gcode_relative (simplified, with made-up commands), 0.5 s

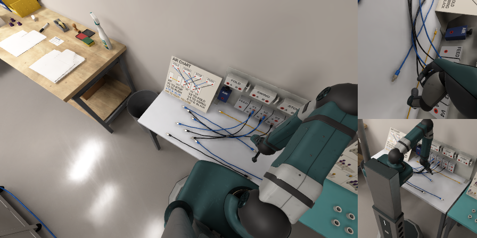R 465 -86 958, 21 -61 -76, 62 69 -38, 12, tips 17 27 106, 17 66 108, 6 43 74. Base. Camera -6 205 1846, 38 22 -90, 50 -86 0

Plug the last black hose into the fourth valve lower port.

G91 G1 X-110.5 Y-31.9 Z-33.6 A12.7 B-8.9 C-28.4 S12.3
